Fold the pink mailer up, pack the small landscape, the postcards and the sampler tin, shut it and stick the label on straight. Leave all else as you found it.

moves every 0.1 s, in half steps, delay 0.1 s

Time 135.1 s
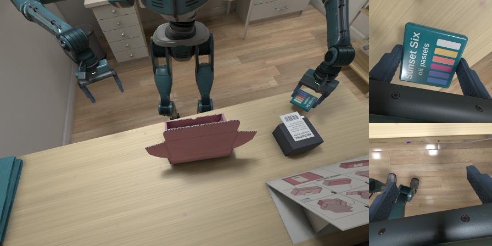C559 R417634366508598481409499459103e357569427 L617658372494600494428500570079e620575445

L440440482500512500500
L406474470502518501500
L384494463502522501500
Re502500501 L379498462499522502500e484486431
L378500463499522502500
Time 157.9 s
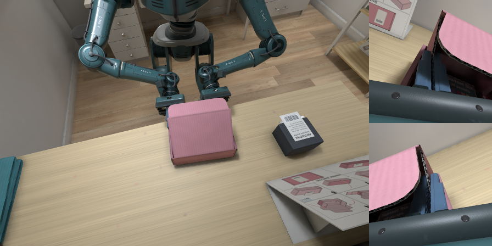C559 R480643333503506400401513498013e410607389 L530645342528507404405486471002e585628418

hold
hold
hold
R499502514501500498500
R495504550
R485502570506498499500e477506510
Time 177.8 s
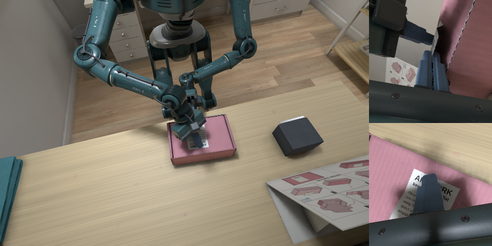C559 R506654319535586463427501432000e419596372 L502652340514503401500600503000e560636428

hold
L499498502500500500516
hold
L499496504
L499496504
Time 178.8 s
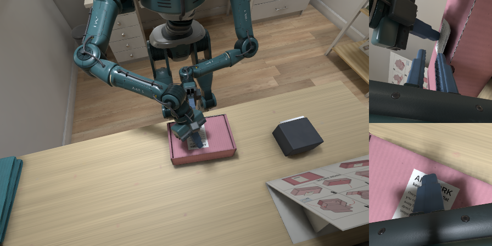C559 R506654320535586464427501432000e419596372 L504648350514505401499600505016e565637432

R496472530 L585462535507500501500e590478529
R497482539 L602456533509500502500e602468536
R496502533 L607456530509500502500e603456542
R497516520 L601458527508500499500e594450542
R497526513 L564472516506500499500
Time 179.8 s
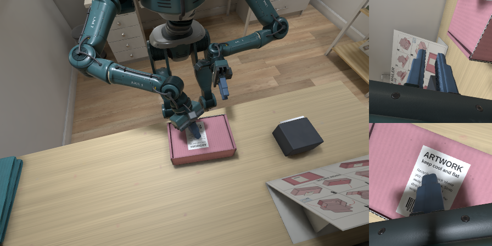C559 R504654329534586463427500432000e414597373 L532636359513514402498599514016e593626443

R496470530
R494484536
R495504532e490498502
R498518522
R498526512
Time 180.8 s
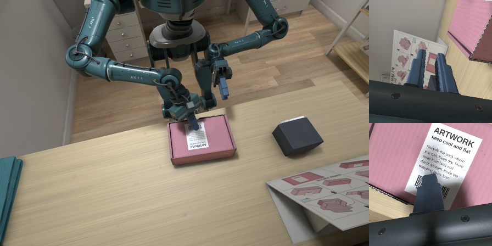C559 R503655338534586463427500432000e411597374 L532636359513514402498599514016e593626443

R476428514503500503500
R443428510505500504500
R407458510508500506500e424460521 L500500500
R387476507508500506500
R381482507509500508500
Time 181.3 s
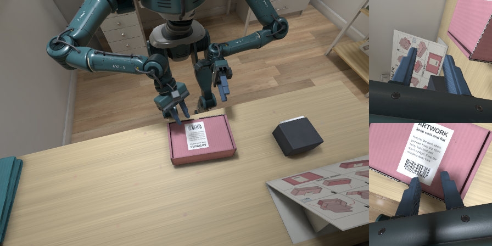C559 R488642341531589466427500432035e400590376 L532636359513514402498599514040e593626443

R380484509509500508500
R378482507508500509500
R378482507508500509500
R387484507509500508500
R428490504506500505500
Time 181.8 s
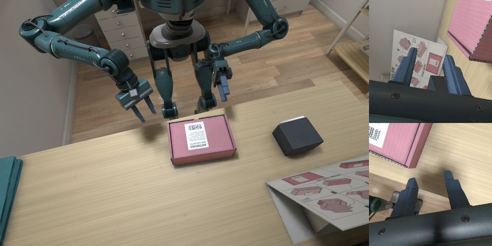C559 R456637343525593473427500432040e377583390 L532636359513514402498599514040e593626443

hold
R500500500
hold
hold
hold
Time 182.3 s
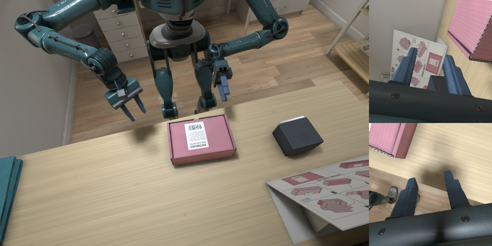C559 R450636343524594475427500432040e372582395 L532636359513514402498599514040e593626443

hold
hold
hold
hold
hold
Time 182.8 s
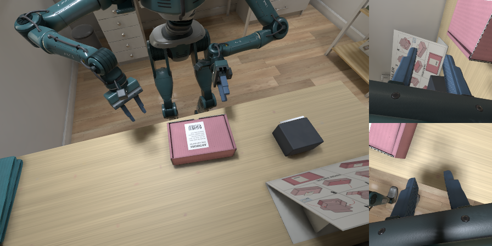C559 R450636343524594475427500432040e372582395 L532636359513514402498599514040e593626443

done
